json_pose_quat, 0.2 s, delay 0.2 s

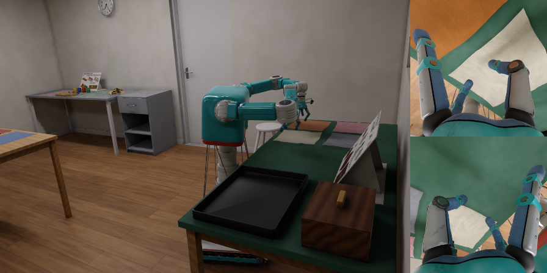R 389 -103 121, 1 -1 -100, -82 58 -1, 49, tips 0 -34 123, 93 0 112, 0 28 122, -93 0 112. L 467 200 88, 0 0 -100, 97 -26 0, 42, tips 0 31 122, 92 0 112, 0 -24 121, -95 0 109. Base. Camera 294 -1872 635, -21 93 -29, 98 20 -8
{"right": {"position": [0.389, -0.103, 0.121], "rotation": [0.002, -0.459, 0.888, -0.004], "gripper": 0.049, "thumb": [0.000, -0.034, 0.123], "index": [0.093, 0.000, 0.112], "middle": [0.000, 0.028, 0.122], "ring": [-0.093, 0.000, 0.112]}, "left": {"position": [0.467, 0.200, 0.088], "rotation": [0.000, 0.794, 0.608, -0.001], "gripper": 0.042, "thumb": [0.000, 0.031, 0.122], "index": [0.092, 0.000, 0.112], "middle": [0.000, -0.024, 0.121], "ring": [-0.095, 0.000, 0.109]}, "base": [0.000, 0.000, 0.000]}

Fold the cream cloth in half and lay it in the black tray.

{"right": {"position": [0.410, -0.031, 0.079], "rotation": [0.004, -0.577, 0.817, -0.004], "gripper": 0.052, "thumb": [0.000, -0.033, 0.122], "index": [0.096, 0.000, 0.109], "middle": [0.000, 0.033, 0.123], "ring": [-0.096, 0.000, 0.109]}, "left": {"position": [0.475, 0.203, 0.069], "rotation": [-0.001, 0.786, 0.618, -0.001], "gripper": 0.052, "thumb": [0.000, 0.033, 0.123], "index": [0.097, 0.000, 0.108], "middle": [0.000, -0.033, 0.123], "ring": [-0.096, 0.000, 0.109]}}
